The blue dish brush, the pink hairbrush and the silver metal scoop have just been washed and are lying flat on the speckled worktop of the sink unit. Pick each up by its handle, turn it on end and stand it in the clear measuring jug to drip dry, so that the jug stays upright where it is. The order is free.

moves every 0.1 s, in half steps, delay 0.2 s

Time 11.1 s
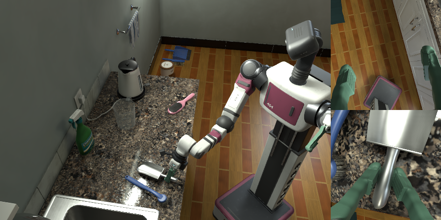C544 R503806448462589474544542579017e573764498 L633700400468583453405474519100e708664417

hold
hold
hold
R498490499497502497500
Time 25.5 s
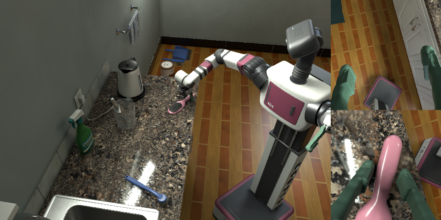C544 R536809596523595524573500432036e579735601 L633700400468583453405474519100e708664417

hold
hold
hold
hold
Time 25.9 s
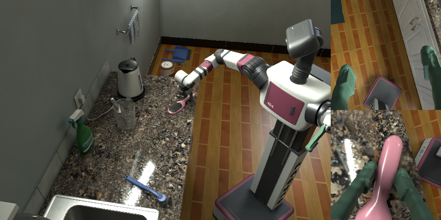C544 R536809596523595524573500432028e579735601 L633700400468583453405474519100e708664417

hold
hold
R497496503506498500500
R493488506513494501500
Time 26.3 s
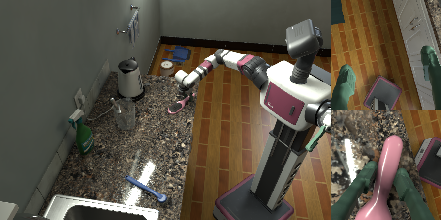C544 R536809596523594524573500432027e579735601 L633700400468583453405474519100e708664417

R488480509522490505500
R483474513529484509500
R479470514535480514500
R477468514538478519500
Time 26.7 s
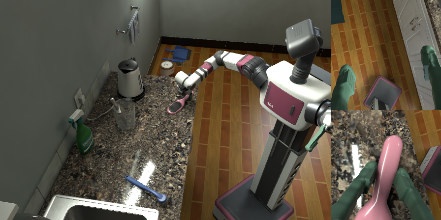C544 R534805598517590539578512438027e580739600 L633700401468583453405474519100e708664417

R476470512537476524500
R476474510535476524500
R478476510534476527500
R479478507532476529500
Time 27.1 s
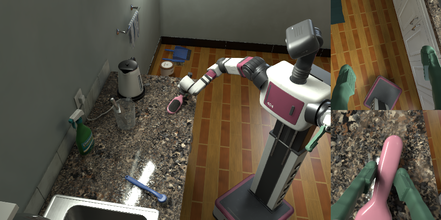C544 R528799600494578563583539459027e585751595 L633700400468583453405474519100e708664417

R479480507530474529500
R477480508531472531500
R477482506531470533500
R476480504529470534500
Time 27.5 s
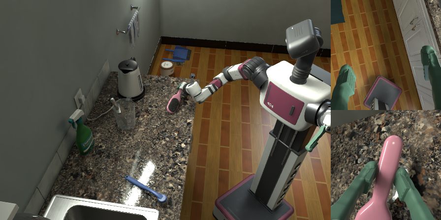C544 R523794602466557574576564486027e595761591 L633700400468583453405474519100e708664417

R475472498529468532500
R468464489526468528500
R459448477522470521500
R452430465520472513500
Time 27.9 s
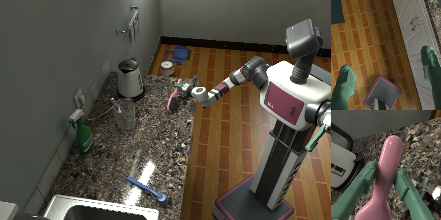C544 R516786600436527572556580520027e604764589 L633700401468583453405474519100e708664417

R443416453518476508500
R437408446518478506500
R431408441519480503500
R429410440520480505500
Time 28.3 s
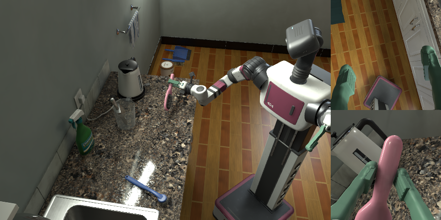C544 R505770592423515563547579539027e596761591 L633700401468582453405474519100e708664417

R428410438520480507500
R428412438522480507500
R426414438526482506500
R425416439528482505500
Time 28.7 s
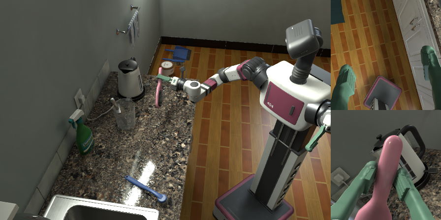C544 R486748576414501551536571560027e581759587 L633700401468582453405474519100e708664417

R422422435532480504500
R419426434538480503500
R415432435543482499500
R411442434547482496500
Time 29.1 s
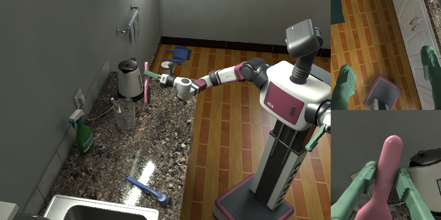C544 R468730562408487537526553581027e566757578 L633700400468582453405474519100e708664417

R408456433552482493500
R411468436554482492500
R420480444551484491500
R434490453543488491500
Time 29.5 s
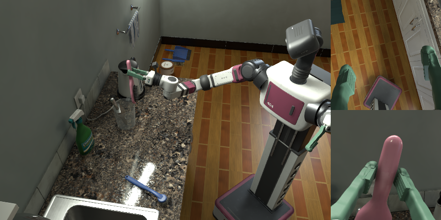C544 R450721550404481522518521596027e552753564 L633700400468582453405474519100e708664417

R455498468531492492500
R472502480519494495500
R489504490510496498500
hold
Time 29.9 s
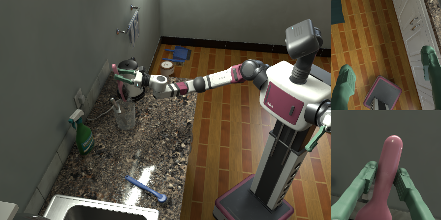C544 R439719542402482511513495599027e546749556 L633700400468583453405474519100e708664417

hold
hold
R500510502
R502522501498496500500
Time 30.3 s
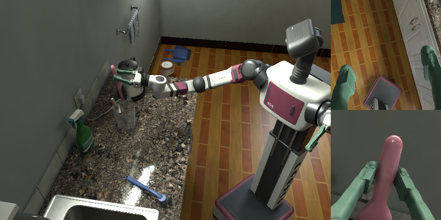C544 R439720542402482510512494599027e546749556 L633700401468583453405474519100e708664417

R504538501499494502500
R507550504499492502500
R509556504497490503500
R507556502499492502500
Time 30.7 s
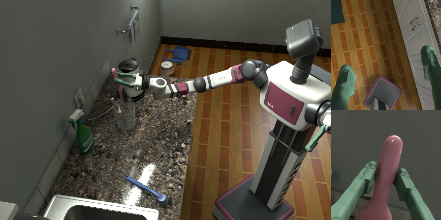C544 R440728542402480507508495600027e548751559 L633700400468583453405474519100e708664417

R507554502499492502500
R506550500499492502500
R504548501
R502546500500498498500
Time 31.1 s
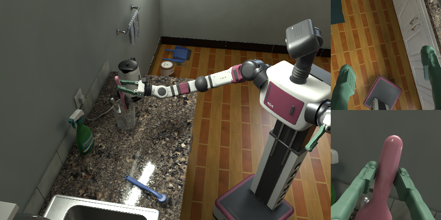C544 R441741543403478502503497600027e551752562 L633700400468583453405474519100e708664417

R500544500500498498500
R500544500
R500542500500500498500
R498542500
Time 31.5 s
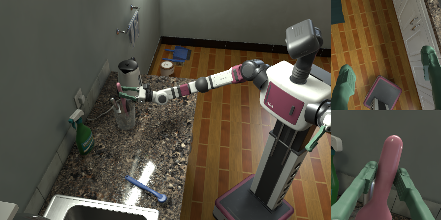C544 R442751543402478501502497600027e552754561 L633700400468583453405474519100e708664417

R498540500
R500536500501500498500
R500528500
R500518500
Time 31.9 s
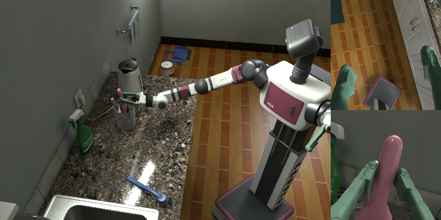C544 R441760543402479501502496600027e551754558 L633700400468583453405474519100e708664417

hold
R502502500
hold
hold
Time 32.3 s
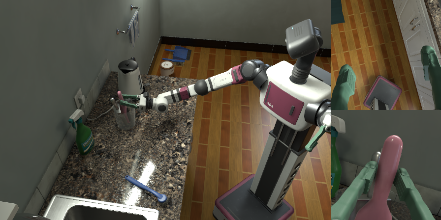C544 R442761543402479501502496600027e550754557 L633700400468583453405474519100e708664417

R500500500
R500504500
R500508500
R500510500
R500508500
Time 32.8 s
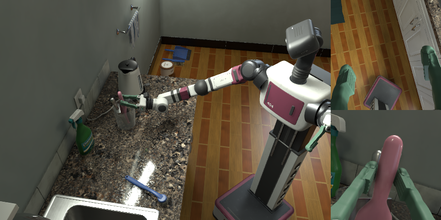C544 R441763543402479501502496600027e550754556 L633700400468583453405474519100e708664417

R500508500
R500508500500500500518
R502506500
hold
